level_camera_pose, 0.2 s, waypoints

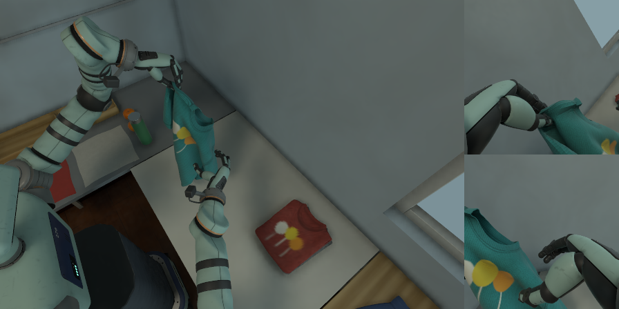R -88 590 382, -55 23 80, 82 0 57, 57, tips 13 4 104, 17 74 105, 3 74 105. L -155 416 492, 27 96 3, -88 26 -41, 0, tips 11 -35 105, 17 -44 106, 3 -44 106. Base. Camera 980, -2 83 56, 100 3 0
R478647345445523580582500557057t500500500i500500500m500500500 L461604373527596503412526459000t500500500i500500500m500500500 B500500500

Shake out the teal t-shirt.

R478649345443523579581500559057t500500501i500501500 L461604373527596500408526470000t503481492i499512495m501508496
